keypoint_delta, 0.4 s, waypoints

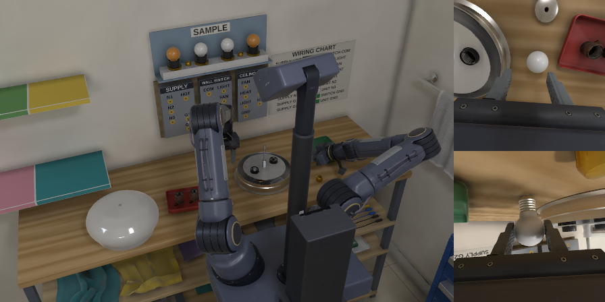R 301 1129 1514, -71 51 48, -57 0 -82, 45. L -37 1054 1392, 0 100 1, -95 0 -31, 56. Base. Camera 2042, -2 58 81, 100 3 0

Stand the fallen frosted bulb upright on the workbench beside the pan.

R500501500498500497503500504 L484521494499499501501500495 B500500500
